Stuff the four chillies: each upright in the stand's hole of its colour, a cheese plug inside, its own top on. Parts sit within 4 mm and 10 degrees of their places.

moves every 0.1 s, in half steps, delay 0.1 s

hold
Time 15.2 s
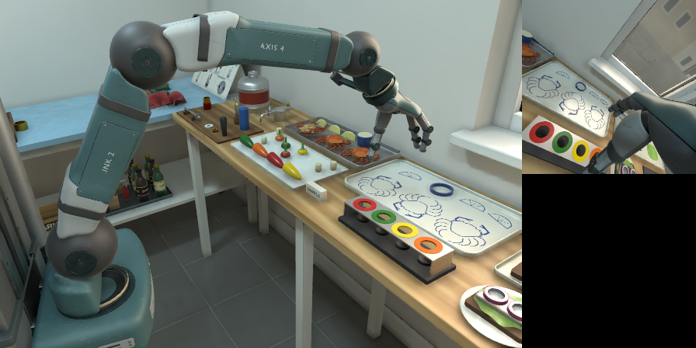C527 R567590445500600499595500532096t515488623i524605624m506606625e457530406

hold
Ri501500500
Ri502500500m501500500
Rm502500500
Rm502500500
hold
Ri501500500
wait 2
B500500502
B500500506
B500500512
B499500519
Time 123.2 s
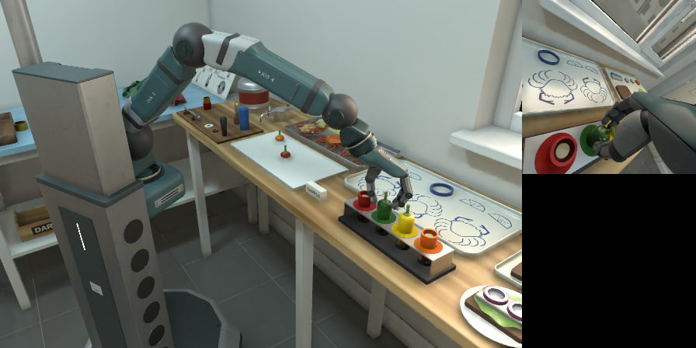C527 R567625453500600500593500464034t516521624i524569625m507569626e462542490

R497466506t500497500
R492446515500498500500
R479438544500494500500
R463448572500490500500
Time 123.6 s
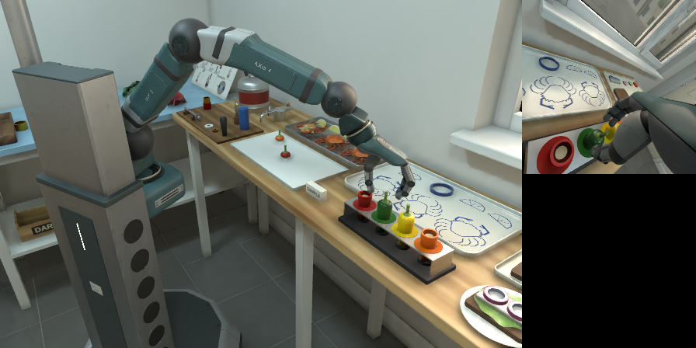C527 R565616457500600500594500466046t515516624i524577625m507577626e458538493

R455466591500488500500
R450484601500486500500
R449500605500484502500
R449508609500482502500
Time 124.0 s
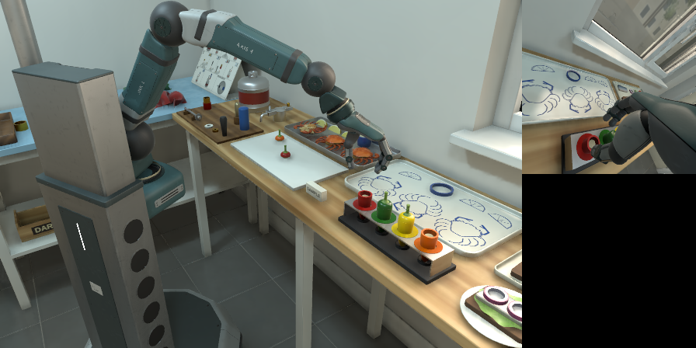C527 R557611473501600500596499474046t515516624i524577625m507577626e449531499

R451514609500482502500
R451518607502482500500
R451520607502482500500
R449522607502480500500
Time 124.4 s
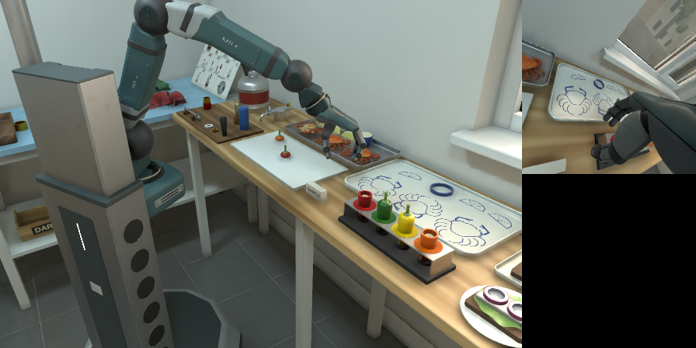C527 R545615497501600500599499488046t515516624i524577625m507577626e436525507

R449526607500478502500
R451528607500476502500
R451528609500476502500
R451528609502476500500
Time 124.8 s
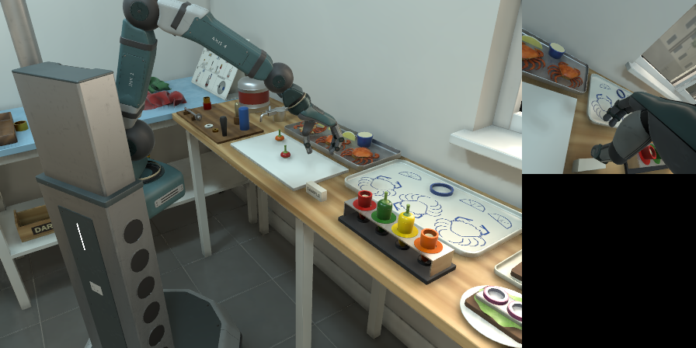C527 R536620516500600499600500502046t515516624i524577625m507577626e431524510

R451530607502476500500
R451530607502476500500
R451530609502474500500
R449530607502474500500
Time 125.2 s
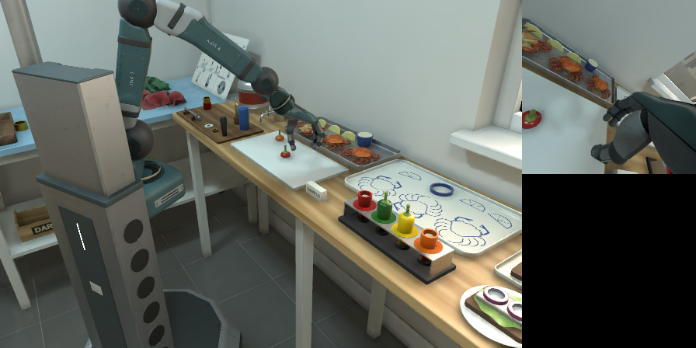C527 R526626537500600500598500519046t515516624i524577625m507577626e428523513

R452530603500474500500
R456526596500476502500
R465518576502482502500
R475510557502488500500
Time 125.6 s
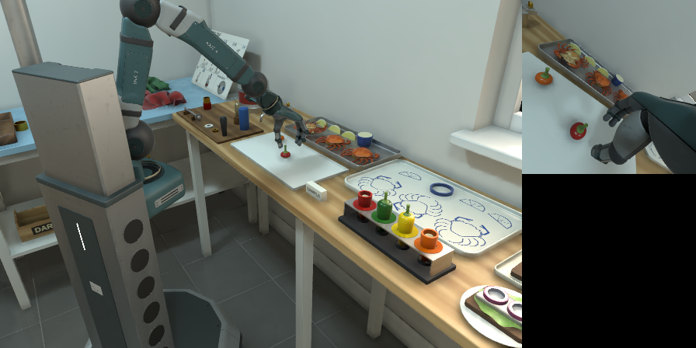C527 R517631556500600499593500537046t515516624i524577625m507577626e428523517

R486504533502492500500
R494502515
hold
hold
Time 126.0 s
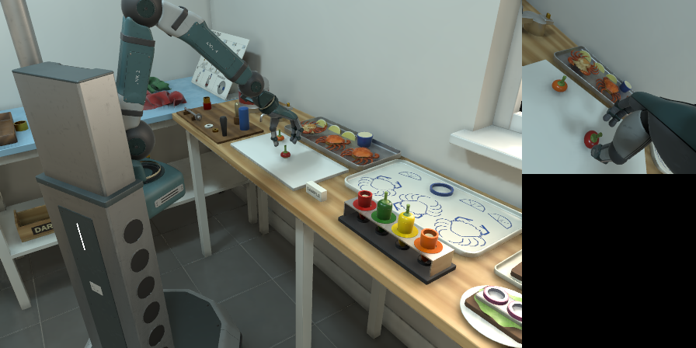C527 R515632561500600500591500541046t515516624i524577625m507577626e428523519

R500500500500500500500
R500500500
R500514500t500507500i499495500m500494500
R500542500
R500556500i500495500m500494500
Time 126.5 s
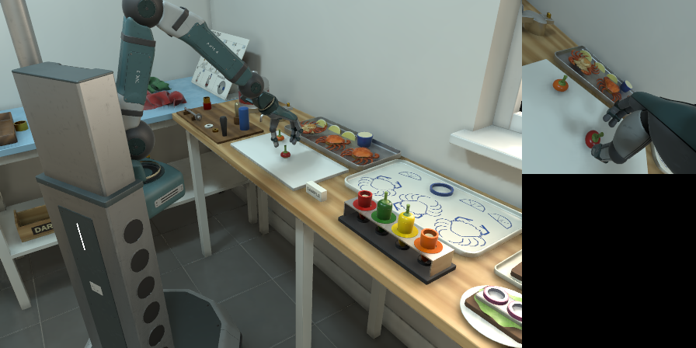C527 R515636561500600500591500541037t515521625i524573625m507573626e430524520

R500548500t500505500i500495500m500494500
R500528500t500504500i500495500m500494500
R500512500t500504500i500495500m500494500
Rt499499500i500495500m500499499
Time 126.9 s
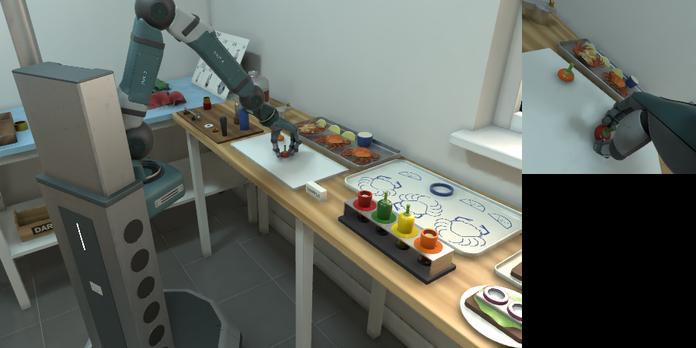C527 R515643561500600500591500541029t516524625i524569625m507568626e435525522

Rt500503499i500499500m500498499
Rt500506499m500498499
Rm500497500
hold
